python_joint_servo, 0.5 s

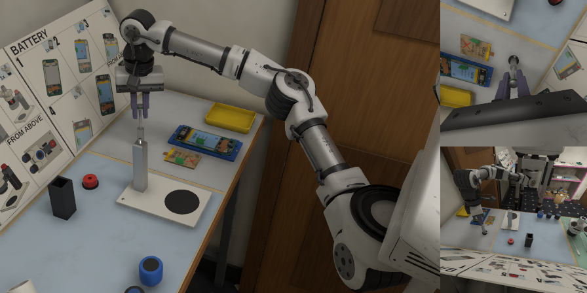R joints 45 109 -90 59 -73 100 -118, 855 -151 972, 0 0 -100, 72 69 0, 14. Torso joints 530. Base. Camera 281 562 1577, 34 -72 -61, -86 -50 10
arm.servo_j([0.784, 1.900, -1.572, 1.038, -1.282, 1.739, -2.054])
arm.gripper.move(0.014)
torso.move(0.530)
base.move(0.000, 0.000, 0.000)

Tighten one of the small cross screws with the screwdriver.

arm.servo_j([0.831, 1.961, -1.526, 0.967, -1.271, 1.823, -2.275])
arm.gripper.move(0.000)
